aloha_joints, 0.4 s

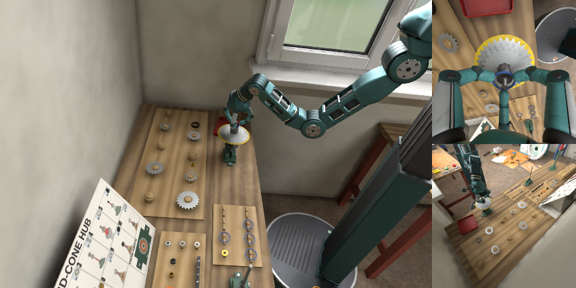R joints -13 26 97 -21 -89 -152, 552 70 191, 0 0 -100, -93 36 0, 36, tips 0 -26 136, 23 13 136, -23 13 136. Torso joints 728. Base. Camera 260 995 914, 28 -70 -66, -89 -45 11
[-0.229, 0.446, 1.700, -0.371, -1.546, -2.645, 0.24, 0.000, -0.026, 0.136, 0.023, 0.013, 0.136, -0.023, 0.013, 0.136, 0.728, 0.000, 0.000, 0.000]

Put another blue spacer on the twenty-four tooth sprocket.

[-0.168, 0.425, 1.721, -0.246, -1.529, -2.633, 0.14, 0.000, -0.021, 0.133, 0.012, 0.007, 0.130, -0.013, 0.007, 0.130, 0.728, 0.000, 0.000, 0.000]
